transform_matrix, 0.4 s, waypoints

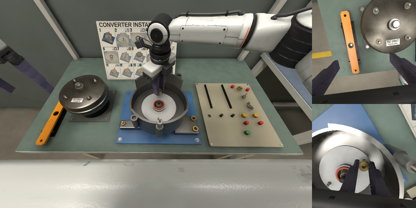R 481 -14 103, 0 0 -100, 73 -68 0, 24. L 399 436 213, 0 0 -100, -1 -100 0, 128. Base. Head 0 57. Camera 140 0 517, 54 0 -84, 0 -100 0
right matrix: 0.679 0.734 -0.001 0.481 0.734 -0.679 -0.002 -0.014 -0.002 0.001 -1.000 0.103; gripper: 0.024
left matrix: 1.000 -0.009 0.000 0.399 -0.009 -1.000 -0.003 0.436 0.000 0.003 -1.000 0.213; gripper: 0.128
base: 0.000 0.000 0.000
head: -0.002 1.000

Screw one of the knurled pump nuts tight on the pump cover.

right matrix: 0.806 0.592 -0.002 0.481 0.592 -0.806 -0.002 -0.014 -0.002 0.001 -1.000 0.083; gripper: 0.015
left matrix: 1.000 -0.009 0.000 0.399 -0.009 -1.000 -0.003 0.435 0.000 0.003 -1.000 0.213
head: 0.000 0.999
